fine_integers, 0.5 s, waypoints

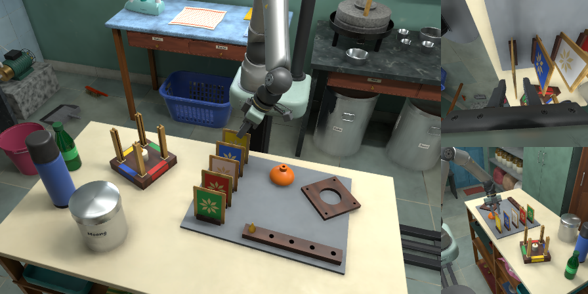R 445 22 150, 2 -42 -91, 100 -5 5, 32. Camera 1318 181 884, -71 -19 -67, -26 96 1
44549,2217,14981,20223,19066,-3998,3218

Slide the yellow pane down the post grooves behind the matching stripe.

44636,1647,12657,20304,18992,-4025,3218
